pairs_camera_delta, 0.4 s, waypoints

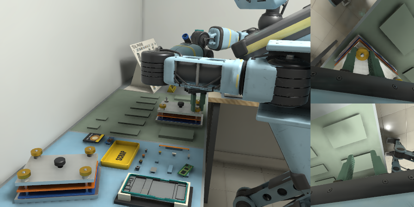R 210 -119 1313, -3 94 35, 96 13 -25, 38. L 173 19 1057, -3 94 34, -95 8 -31, 27. Base. Camera 1221, 3 -94 -35

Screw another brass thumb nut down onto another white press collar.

R: position x=+0 y=+0 z=+0 rotation rx=+0.1 ry=+0.0 rz=-0.1 | L: position x=+0 y=+0 z=+1 rotation rx=-1.2 ry=+41.0 rz=+14.6 grip=-8 | base forward=+0 left=+0 turn_left=+0.0
